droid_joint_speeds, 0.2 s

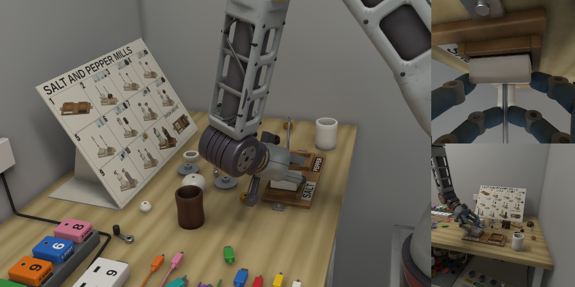R joints -1 30 137 -67 60 73, 610 -193 910, -21 -80 -56, 97 -22 -4, 51, tips 18 -34 146, 18 33 146, -18 10 141, -18 -6 140. Torso joints 381. Base. Camera 435 616 1376, 34 -83 -44, -93 -36 -6

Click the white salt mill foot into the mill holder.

[-0.09, 0.17, -0.01, -0.11, 0.17, 0.29, 0.71, 0.000, 0.000, 0.000, 0.000, 0.000, 0.000, 0.000, 0.000, 0.000, 0.000, 0.000, 0.000, 0.000, 0.000, 0.000, 0.00]
